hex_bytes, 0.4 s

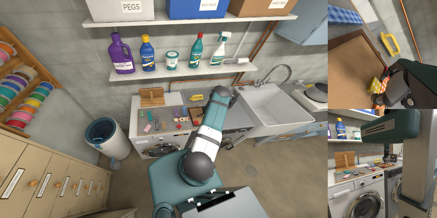R 421 916 640, 35 93 -1, 4 0 100, 27, tips 15 18 124, 15 76 125, 6 43 71. Base. Camera 958, 0 79 61, 100 0 0

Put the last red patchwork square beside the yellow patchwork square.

7FA7FF7EB800800800B507FE7F07FF8008008008007FE80F800800800
